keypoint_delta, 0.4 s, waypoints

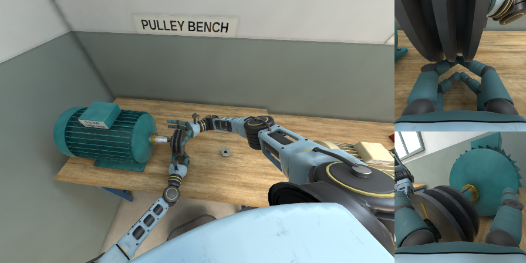R -114 511 378, -90 -11 -42, -44 11 89, 112, tips 19 -93 114, 19 80 125, -19 81 123, -19 -20 128. L -77 626 333, 15 17 97, 99 -1 -15, 0, tips 18 3 130, 19 -7 130, -19 -5 130, -19 4 130. Base. Head -22 52. Camera 1484, 0 79 61, 100 0 0

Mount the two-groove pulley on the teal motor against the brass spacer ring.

R499498499499499500500503500t500500500i500500500m500500500r500494501 L498497499505500500496500501t500480488i500531480m500530480r500470480 B500500500
